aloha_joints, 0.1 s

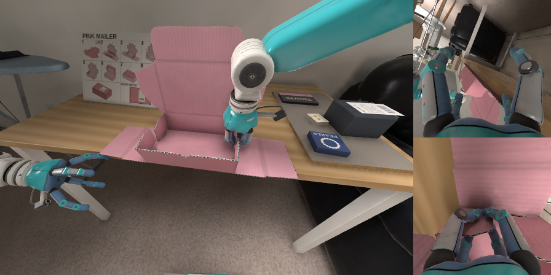R joints 83 25 -101 86 72 -61 -42, 472 -73 769, 20 -4 -98, -60 79 -15, 2, tips 0 -8 122, 9 0 123, 0 7 123, -8 0 123. L joints 21 59 -59 70 158 -59 -148, 364 313 706, 14 -92 -37, 29 40 -87, 120, tips 0 67 123, 66 0 123, 0 -67 123, -68 0 123. Torso joints 433. Base. Head 2 40. Camera 160 3 1036, 77 3 -64, 4 -100 0
[0.362, 1.038, -1.038, 1.218, 2.760, -1.026, -2.582, 0.95, 0.000, 0.067, 0.123, 0.066, 0.000, 0.123, 0.000, -0.067, 0.123, -0.068, 0.000, 0.123, 1.445, 0.438, -1.758, 1.502, 1.255, -1.070, -0.740, 0.01, 0.000, -0.008, 0.122, 0.009, 0.000, 0.123, 0.000, 0.007, 0.123, -0.008, 0.000, 0.123, 0.433, 0.000, 0.000, 0.000, 0.036, 0.695]

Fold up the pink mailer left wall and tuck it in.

[0.338, 1.098, -0.960, 1.331, 2.704, -1.020, -2.464, 0.95, 0.000, 0.066, 0.123, 0.066, 0.000, 0.123, 0.000, -0.067, 0.123, -0.071, 0.000, 0.122, 1.433, 0.430, -1.764, 1.481, 1.256, -1.061, -0.751, 0.00, 0.000, -0.003, 0.119, -0.003, 0.000, 0.118, 0.000, -0.006, 0.116, 0.002, 0.000, 0.117, 0.431, 0.000, 0.000, 0.000, 0.035, 0.694]
